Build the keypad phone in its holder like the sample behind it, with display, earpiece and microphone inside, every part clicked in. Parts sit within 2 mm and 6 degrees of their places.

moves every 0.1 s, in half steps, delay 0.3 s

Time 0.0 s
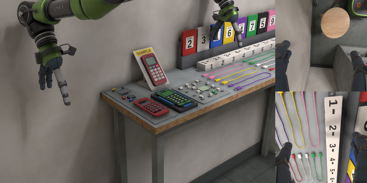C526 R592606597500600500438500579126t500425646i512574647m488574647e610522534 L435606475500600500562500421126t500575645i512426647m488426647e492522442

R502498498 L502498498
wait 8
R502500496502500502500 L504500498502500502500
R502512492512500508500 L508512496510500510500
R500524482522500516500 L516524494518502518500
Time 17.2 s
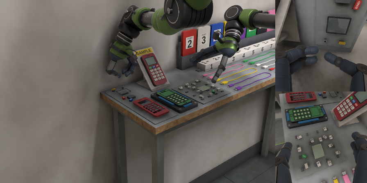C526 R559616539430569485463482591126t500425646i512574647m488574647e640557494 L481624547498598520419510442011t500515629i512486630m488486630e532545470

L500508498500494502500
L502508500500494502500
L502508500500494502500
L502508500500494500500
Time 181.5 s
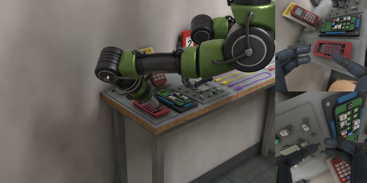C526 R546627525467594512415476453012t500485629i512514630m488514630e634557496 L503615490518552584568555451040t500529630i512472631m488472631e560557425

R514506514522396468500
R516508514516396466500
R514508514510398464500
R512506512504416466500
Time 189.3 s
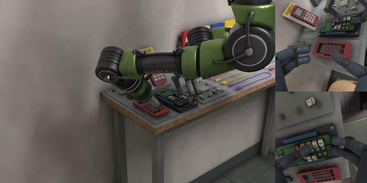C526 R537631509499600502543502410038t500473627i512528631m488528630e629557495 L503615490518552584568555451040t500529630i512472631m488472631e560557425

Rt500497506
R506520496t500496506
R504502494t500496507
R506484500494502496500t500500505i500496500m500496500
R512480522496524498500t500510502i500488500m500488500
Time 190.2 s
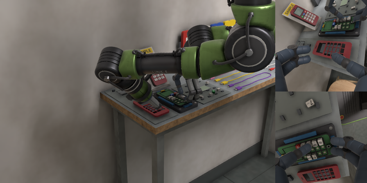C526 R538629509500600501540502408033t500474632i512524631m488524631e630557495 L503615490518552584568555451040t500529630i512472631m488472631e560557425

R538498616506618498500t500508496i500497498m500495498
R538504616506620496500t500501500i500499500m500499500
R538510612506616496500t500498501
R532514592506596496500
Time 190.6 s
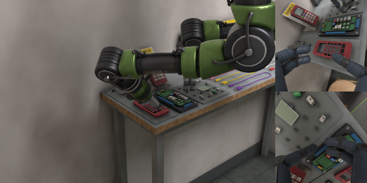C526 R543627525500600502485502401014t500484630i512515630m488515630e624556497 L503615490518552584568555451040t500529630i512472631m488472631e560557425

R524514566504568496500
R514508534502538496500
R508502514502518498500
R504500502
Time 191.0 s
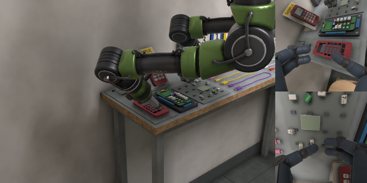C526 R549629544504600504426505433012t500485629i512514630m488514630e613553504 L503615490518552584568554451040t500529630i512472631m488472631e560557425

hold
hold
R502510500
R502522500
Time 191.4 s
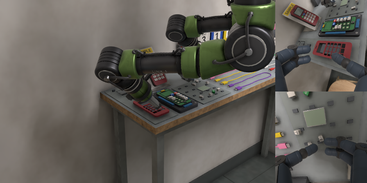C526 R551630549506600504415507448012t500485629i512514630m488514630e610552507 L503615490518552584568555451040t500529630i512472631m488472631e560557425

R502526500
R502522500
R502514498
R502508498t500504500i500496500m500496500
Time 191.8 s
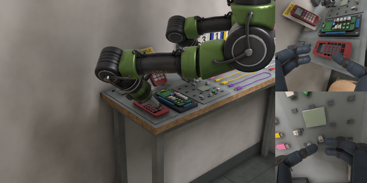C526 R550632549506600504415507447012t500485629i512514630m488514630e609552507 L503615490518552584568555451040t500529630i512472631m488472631e560557425

Rt500505500i500495500m500495500
Ri500495500
R502500500t500505500i500495500m500495500
Rt500505500i500495500m500495500
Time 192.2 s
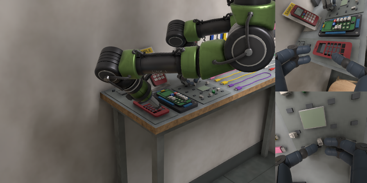C526 R550635549506600504415507447009t500487629i512512630m488512630e608551508 L503615490518552584568555451040t500529630i512472631m488472631e560557425

Rt500505500i500495500m500495500
Rt500501499i500498499m500500499
hold
R502500500t500500499i500498497m500502500
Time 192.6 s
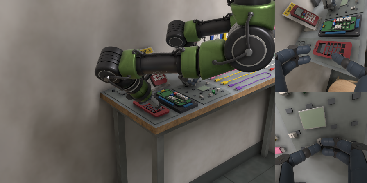C526 R550635549506600504415507447000t500491630i512509631m488507630e608551508 L503615490518552584568555451040t500529630i512472631m488472631e560557425

R502492500
R500482496500496500500
R492472476500474502500
R482468450500448502500
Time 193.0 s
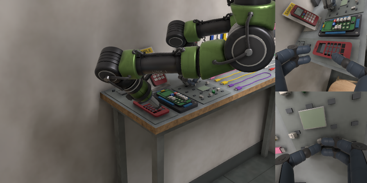C526 R550635549506600504415507447000t500491629i512509632m488507630e608551508 L503615490518552584568555451040t500529630i512472631m488472631e560557425

R468468420502418504500
R458470400502398504500
R452478388502386506500
R450484384502382506500
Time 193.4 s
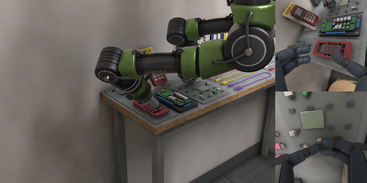C526 R549631546505600505423507436000t500491630i512508630m488507630e611553505 L503615490518552584568554451040t500529630i512472631m488472631e560557425

R448494384500382506500
R450500386498386506500
R460504406498406506500
R470506432496432506500
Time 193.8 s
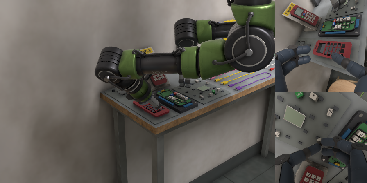C526 R540627527498600507477506403000t500491630i512508630m488507630e621556497 L503615490518552584568555451040t500529630i512472631m488472631e560557425

R484506462496462504500
hold
hold
hold
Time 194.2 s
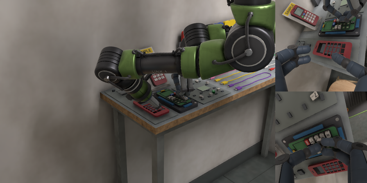C526 R532628509492600503538506408000t500491630i512508630m488507630e628556495 L503615490518552584568555451040t500529630i512472631m488472631e560557425

hold
R504504500500498502500
R504510500500496500500
R504512500
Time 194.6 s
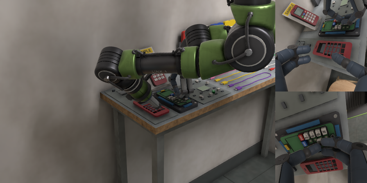C526 R531628508492600502542505409000t500491630i512508630m488507630e628557495 L503615490518552584568555451040t500529630i512472631m488472631e560557425

R504510500500498500500t500501499i500499500
hold
Rt500499500i500501500m500501500
R502500498t500497500i500502500m500503500
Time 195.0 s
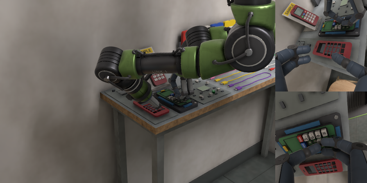C526 R532630508492600502543505410000t500491630i512508630m488507630e628557495 L503615490518552584568555451040t500529630i512472631m488472631e560557425

Rt500496500i500504500m500504500
Rt500495500i500505500m500506500
hold
hold
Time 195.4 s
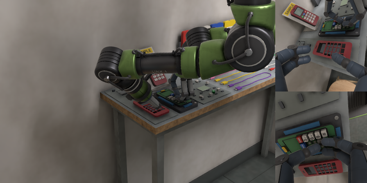C526 R532630508491600502543505410003t500489629i512510631m488509630e629557495 L503615490518552584568555451040t500529630i512472631m488472631e560557425

R502498500t500496500i500504500m500504500
R502492500t500488500i500512500m500512500
R504486498t500486500i500513500m500514500
R510480488500500494500t500490500i500510500
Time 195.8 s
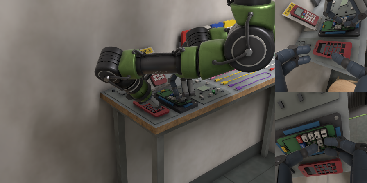C526 R532630508491600502543505410012t500485629i512514631m488514630e628557495 L503615490518552584568554451040t500529630i512472631m488472631e560557425

R518480478498500488500
R520484474498500486500
R520488476498500488500
R514494484
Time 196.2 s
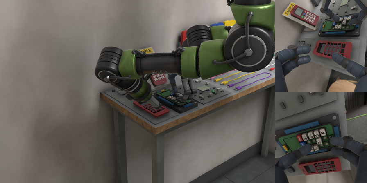C526 R533628507494600501543504410039t500471630i512527631m488527630e629557495 L503615490518552584568555451040t500529630i512472631m488472631e560557425

R508496492498500496500
hold
hold
hold
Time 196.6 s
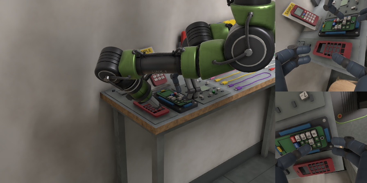C526 R535626504500600500544501410040t500471630i512528631m488528630e628557495 L503615490518552584568555451040t500529630i512472631m488472631e560557425

R504510498
R504522494
R504526494
R504526496
R502526498
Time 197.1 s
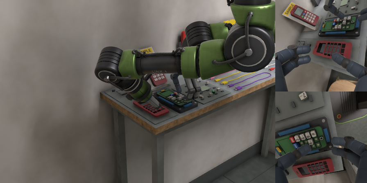C526 R536627504500600500544500410040t500471630i512528631m488528630e628557495 L503615490518552584568555451040t500529630i512472631m488472631e560557425

R504530498
Rt500498502
R506526496
Rt500496505
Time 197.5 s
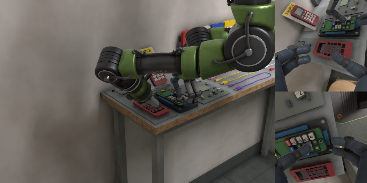C526 R536630503500600501544501410038t500472628i512528631m488528630e627556495 L503615490518552584568555451040t500529630i512472631m488472631e560557425

R506522496
Rt500495506
R506518496t500495507
R506500496t500494507
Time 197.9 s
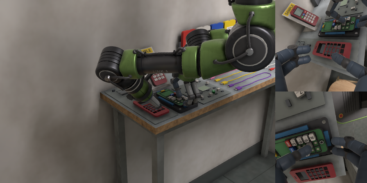C526 R535631503498600502543502410037t500473626i512528631m488528630e627556495 L503615490518552584568555451040t500529630i512472631m488472631e560557425

R506482496t500494507
R504476500t500494506
R500472504
R500478504t500501498
R502488502t500503496
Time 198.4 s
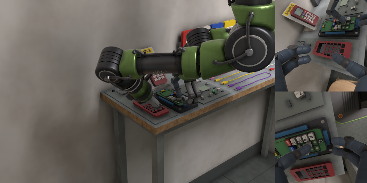C526 R536630503499600501544502410040t500471631i512528631m488528630e628557495 L503615490518552584568555451040t500529630i512472631m488472631e560557425

Rt500503496
Rt500502498
hold
R502498502
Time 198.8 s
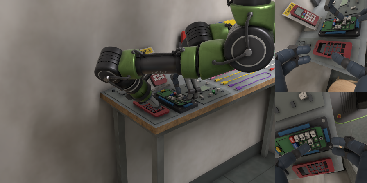C526 R536626504500600500544500410042t500469632i512528631m488528630e628557495 L503615490518552584568555451040t500529630i512472631m488472631e560557425

R500496518496500498500
R500496534492500498500
R500500540490500496500
R502506534492502496500
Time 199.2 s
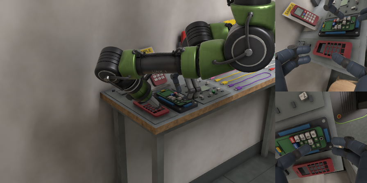C526 R536626504500600500544500410040t500471630i512528631m488528630e628557495 L503615490518552584568554451040t500529630i512472631m488472631e560557425

R500512520494510498500
R498516508498516500500
R500516500500514500500
R500512498
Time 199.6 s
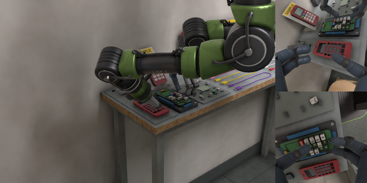C526 R535627510503600494543494410040t500471630i512528631m488528630e627556496 L503615490518552584568555451040t500529630i512472631m488472631e560557425

R504508500500494500500
R504506502500484500500
R506508502
R506510500500492500500
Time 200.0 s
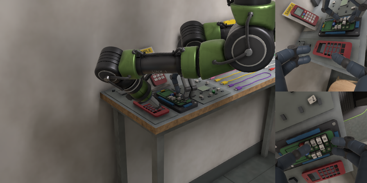C526 R535629510502600494537493407040t500471630i512528631m488528630e625556496 L503615490518552584568555451040t500529630i512472631m488472631e560557425

R504520498
R504528498
R506528498t500497503
R508526496t500495504
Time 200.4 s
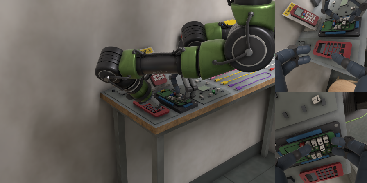C526 R535630511502600494543494410038t500473628i512528631m488528630e626556496 L503615490518552584568555451040t500529630i512472631m488472631e560557425

Rt500494506
R508524494t500493506
Rt500492507
R508520494t500491508
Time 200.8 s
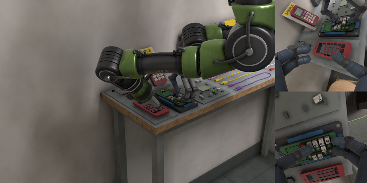C526 R535631511501600496543496410036t500475626i512528631m488528630e626556496 L503615490518552584568555451040t500529630i512472631m488472631e560557425

R508502494t500490508
R506484496t500490508
R504476500t500490507
R500474506
R500480506t500499500
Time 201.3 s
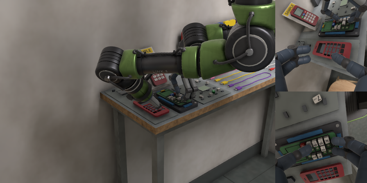C526 R535630511501600496543496410038t500473628i512528631m488528630e626556496 L503615490518552584568555451040t500529630i512472631m488472631e560557425

R502488502t500505496
Rt500506495
hold
Rt500502498
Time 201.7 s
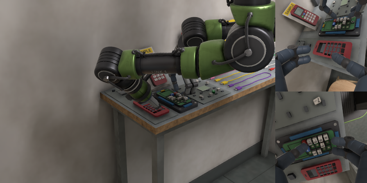C526 R535626511503600494543493410047t500464635i512528631m488528630e626556496 L503615490518552584568554451040t500529630i512472631m488472631e560557425

R502502498
R502510496
R504520494
R504526496
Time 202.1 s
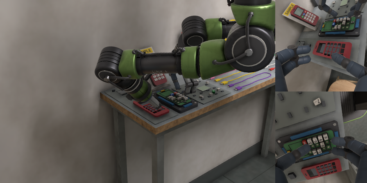C526 R535626511503600494543493410040t500470630i512528631m488528630e627556496 L503615490518552584568555451040t500529630i512472631m488472631e560557425

R504526498
R502528498
R504534498
R504532496
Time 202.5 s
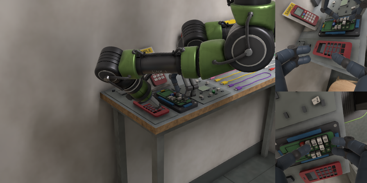C526 R535629511503600494543493410040t500471629i512528631m488528630e626556496 L503615490518552584568555451040t500529630i512472631m488472631e560557425

R506530496t500497504
Rt500496506
Rt500494507
Rt500493508
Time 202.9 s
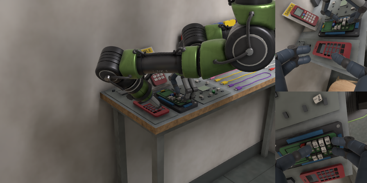C526 R535631512501600496543495410037t500474625i512528631m488528630e625556496 L503615490518552584568555451040t500529630i512472631m488472631e560557425

R508520492494498496500t500492509
R508500492t500491509
R508482494t500490509
R504474498t500491507
R500474504
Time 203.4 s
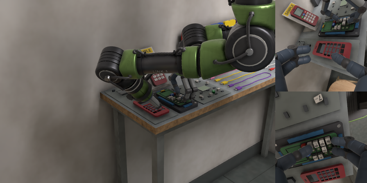C526 R535631512501600496543496410036t500475626i512528631m488528630e626556496 L503615490518552584568555451040t500529630i512472631m488472631e560557425

R500478504t500499500
Rt500504496
Rt500505495
Rt500504496
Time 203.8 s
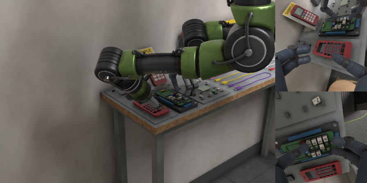C526 R535627511503600494544494410046t500465635i512528631m488528630e627557496 L503615490518552584568554451040t500529630i512472631m488472631e560557425

hold
R504500504t500505499i500496500m500496500
R516496520498502504500t500512500i500488500m500488501
R532492540496504510500t500512500i500488500
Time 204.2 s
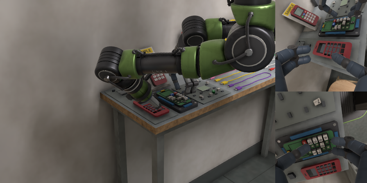C526 R535626511503600494544493410041t500470630i512528631m488528630e627556496 L503615490518552584568555451040t500529630i512472631m488472631e560557425

R552490562494506514500t500505500i500496500m500495500
R564492578494506518500t500508495i500493497m500494497
R570496586492508520500t500503500i500497500m500496500
R572500588492508520500t500507497i500494498m500494498
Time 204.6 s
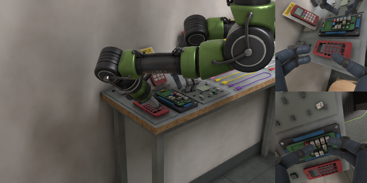C526 R537625514501600493543493410022t500480630i512519631m488520631e630557496 L503615490518552584568554451040t500529630i512472631m488472631e560557425

R572504588492508520500t500513492i500489495m500489495
R570508588494508520500t500502500i500498500m500498500
R570514588494508520500t500495504i500503502m500503502
R568518584496508520500
